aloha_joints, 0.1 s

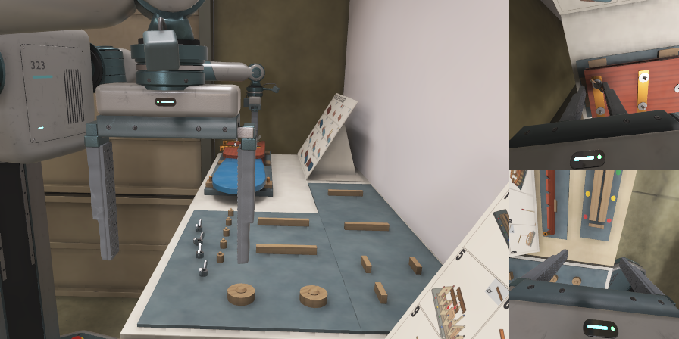R joints 100 55 -92 87 -85 96 -73, 642 -419 176, 0 0 -100, -96 -28 0, 128. L joints 95 99 -96 75 89 -89 -8, 331 836 79, 0 0 -100, 28 -96 0, 43. Torso joints 640. Base. Camera 837 -776 360, -29 93 -24, 95 30 2
[1.662, 1.733, -1.668, 1.313, 1.555, -1.555, -0.131, 0.34, 1.748, 0.961, -1.610, 1.527, -1.477, 1.677, -1.281, 1.00, 0.640, 0.000, 0.000, 0.000]

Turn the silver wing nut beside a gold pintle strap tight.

[1.720, 1.758, -1.712, 1.277, 1.539, -1.569, -0.130, 0.34, 1.745, 0.960, -1.611, 1.527, -1.479, 1.674, -1.281, 1.00, 0.643, 0.000, 0.000, 0.000]
